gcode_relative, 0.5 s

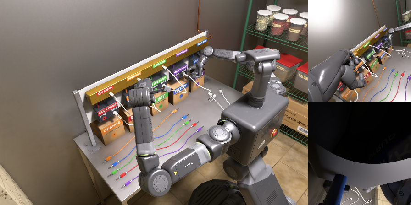R 573 -167 214, 18 98 -8, -16 -5 -99, 0, tips 16 36 105, 18 57 108, 6 45 63, -10 43 56, -22 42 51. L 331 311 458, 21 -43 -88, -78 46 -41, 18, tips 17 -24 106, 17 -70 107, 6 -43 74, -10 -41 66, -21 -39 59. Base. Camera -333 810 1103, 61 -46 -64, -64 -76 -6

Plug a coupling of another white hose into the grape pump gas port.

T1 G91 G1 X5.1 Y0.2 Z1.4 A0.0 B0.0 C0.0 S0.0
T2 G91 G1 X-0.3 Y0.0 Z0.1 A0.0 B0.0 C0.0 S18.5
